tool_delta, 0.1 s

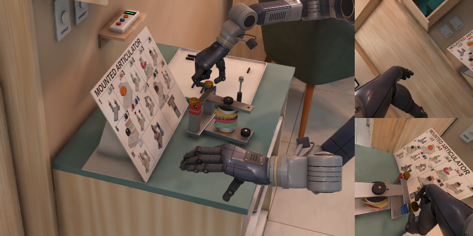R 126 937 1580, 1 100 1, -90 1 -44, 21, tips 17 22 106, 17 71 108, 6 43 73, -10 40 64, -21 39 58. L 87 776 938, -65 74 17, 72 67 -19, 96, tips 15 12 123, 21 -106 124, 4 -106 125, -13 -107 122, -28 -104 102. Base. Camera 1054, 2 56 83, 100 -3 0

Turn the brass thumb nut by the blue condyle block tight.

R500502498499500457501t500500500i500500500m500501501r500499501l501500501 L500500500 B500500500
